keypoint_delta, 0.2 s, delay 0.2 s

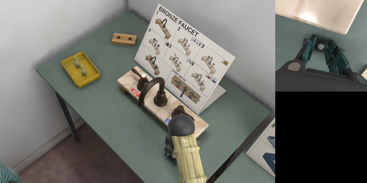R 131 1107 458, 0 100 0, 68 0 -73, 36. Camera 1129, -1 82 57, 100 1 0

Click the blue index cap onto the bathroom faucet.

R499500500525500473476499526
